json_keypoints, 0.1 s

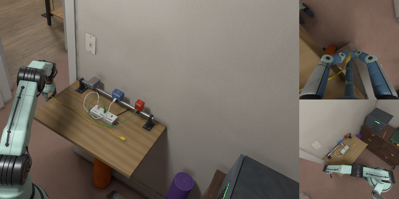R 506 394 -28, -2 13 -99, 85 52 5, 7, tips 0 -10 146, 10 6 147, -10 6 147. Base. Camera -295 -591 1150, 69 27 -67, 49 -85 16
{"arm": {"points": [507.8, 378.7, 91.3, 494.2, 387.5, -28.3, 516.9, 401.4, -26.9], "thumb": [0.0, -10.2, 146.4], "index": [10.5, 6.0, 146.5], "middle": [-10.0, 5.9, 146.5]}, "base": [0.0, 0.0, 0.000]}

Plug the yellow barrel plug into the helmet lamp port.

{"arm": {"points": [507.8, 378.7, 91.4, 497.0, 389.2, -28.1, 514.1, 399.6, -27.0], "thumb": [0.0, -4.7, 143.7], "index": [3.3, 2.6, 142.7], "middle": [-3.1, 1.8, 142.6]}}
